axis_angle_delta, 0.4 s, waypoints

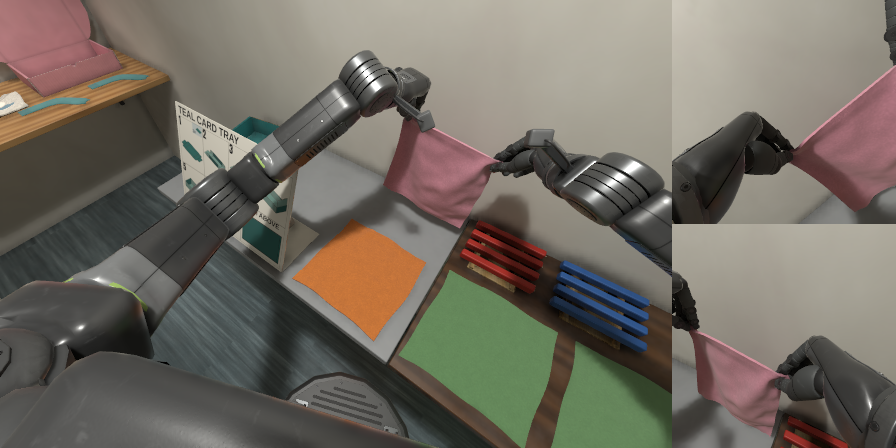R 565 -195 1078, 42 40 -81, 90 -29 32, 0, tips 15 41 125, 22 51 126, 3 49 125, -13 47 122, -28 49 109. L 652 -4 1109, 46 -6 -89, -75 50 -42, 0, tips 17 -45 124, 22 -54 127, 3 -46 124, -13 -47 122, -28 -49 109. Base. Head 14 52. Camera 68 17 1443, 59 15 -79, 24 -97 0

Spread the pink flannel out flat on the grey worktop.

right position: 2.9 -0.7 0.2; rotation: -0.93 -0.24 -0.29 6.1; thumb: 0.5 3.6 -1.9; index: -0.3 -2.1 -1.0; middle: 0.2 -0.9 -0.5; ring: 0.0 0.0 0.0; little: 0.0 0.0 0.0
left position: 2.5 -0.2 -1.7; rotation: -0.25 0.22 0.94 13.6; thumb: 0.3 -3.2 -1.9; index: -0.4 2.5 -1.2; middle: 0.2 0.6 -0.4; ring: 0.0 0.0 0.0; little: 0.0 0.0 0.0
base: 0.0 0.0 0.0
